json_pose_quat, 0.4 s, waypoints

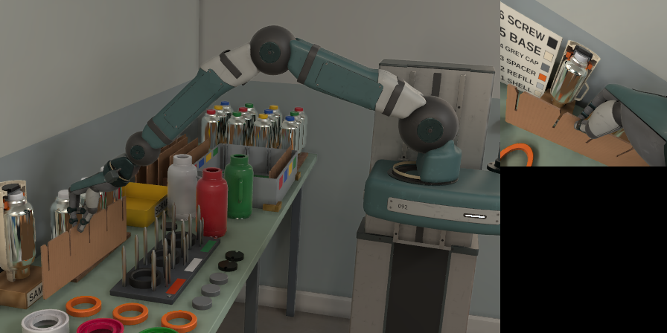R 175 -728 145, 21 -13 -97, -14 -98 10, 0, tips 15 42 123, 17 54 125, 6 44 67. Base. Camera 1377 33 689, -92 -28 -27, -30 95 4
{"arm": {"position": [0.175, -0.728, 0.145], "rotation": [0.058, 0.990, -0.064, 0.112], "gripper": 0.000, "thumb": [0.015, 0.042, 0.123], "index": [0.017, 0.054, 0.125], "middle": [0.006, 0.044, 0.067]}, "base": [0.000, 0.000, 0.000]}

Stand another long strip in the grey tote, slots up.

{"arm": {"position": [0.175, -0.713, 0.301], "thumb": [0.019, 0.071, 0.108], "index": [0.023, 0.023, 0.108], "middle": [0.006, 0.045, 0.062]}}
